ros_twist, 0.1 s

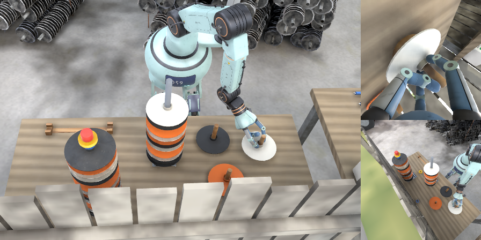R 412 302 57, 60 52 -61, 46 40 79, 34, tips 0 28 102, 22 9 149, -21 9 149. Base. Camera 1224 -177 1335, -59 10 -80, 7 99 7

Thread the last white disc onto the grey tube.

twist: {linear: {x: 0.003, y: 0.001, z: 0.199}, angular: {x: 0.00, y: 0.00, z: 0.00}}
gripper: {position: 0.019}
thumb: {thumb_x: 0.000, thumb_y: 0.000, thumb_z: 0.000}
index: {index_x: 0.000, index_y: 0.000, index_z: 0.000}
middle: {middle_x: 0.000, middle_y: 0.000, middle_z: 0.000}
cmd_vel: {linear: {x: 0.000, y: 0.000}, angular: {z: 0.00}}
